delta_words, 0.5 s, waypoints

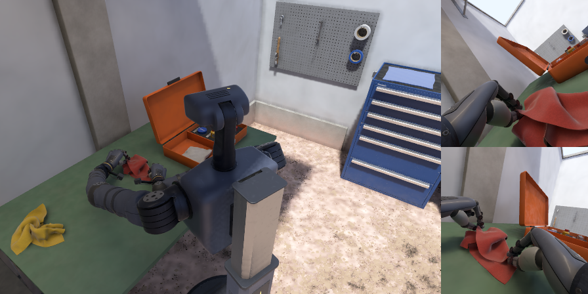R -351 979 1143, -46 70 55, 12 -57 81, 0, tips 15 39 126, 23 49 125, 8 50 127, -10 43 56, -22 42 51. L -488 949 1224, 21 67 71, -19 74 -64, 0, tips 15 -37 125, 24 -49 125, 6 -49 126, -10 -41 57, -22 -41 51. Base. Camera 1803, 0 58 82, 100 -1 0

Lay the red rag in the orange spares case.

R right 1 up 1 away 3 open 31t500485498i500521500m499520498r500498507l501497507 L right 0t501486495i498506498m499506497r499499499l500500500 B500500500
